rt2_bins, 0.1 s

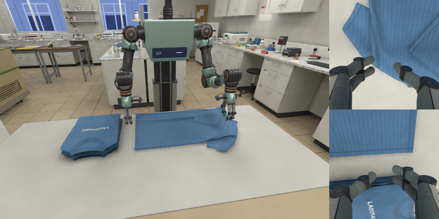R 430 -284 927, 10 0 -100, 100 0 10, 30, tips 0 -24 145, 12 23 147, -12 24 147. L 481 271 928, 10 -1 -99, -99 0 -10, 35, tips 0 26 145, 12 -26 146, -12 -25 146. Base. Camera 1214 -193 1412, -87 12 -48, 15 99 -1

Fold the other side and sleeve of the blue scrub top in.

0 135 131 126 128 132 128 193 128 128 128 128 128 128 128 128 128 139 124 127 130 129 128 184 128 128 128 128 128 128 128 128 128 128 128 128
